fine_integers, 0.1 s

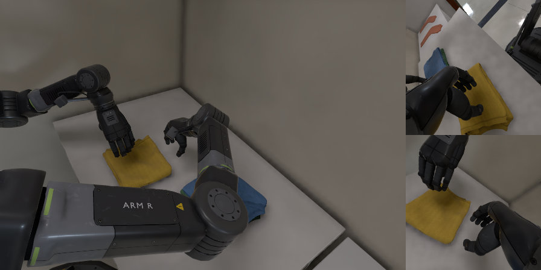R 497 -23 105, -6 14 -99, 18 98 13, 44, tips 15 17 124, 21 77 126, 4 77 125, -13 77 122, -27 78 109. L 360 105 97, 15 18 -97, 17 96 21, 44, tips 15 -17 124, 21 -76 125, 4 -76 126, -13 -77 121, -28 -78 109. Base. Camera 86 -498 682, 58 51 -64, 70 -71 8
49686,-2348,10504,-2635,-30477,-2073,4438,1511,1717,12408,2113,7650,12551,372,7661,12537,-1279,7721,12172,-2722,7835,10891,36037,10510,9685,2756,29822,2983,4380,1458,-1730,12434,2137,-7607,12529,363,-7612,12557,-1283,-7658,12137,-2792,-7840,10917,0,0,0

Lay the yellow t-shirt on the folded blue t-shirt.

48480,-2734,9997,-2624,-30433,-2336,3922,1511,2217,12408,2113,7350,12551,371,7602,12538,-1281,7568,12171,-2702,7844,10869,35554,8186,9487,2729,29751,2858,4234,1469,-1747,12436,2137,-7506,12529,366,-7633,12553,-1281,-7693,12138,-2777,-7884,10916,-7,-20,-4
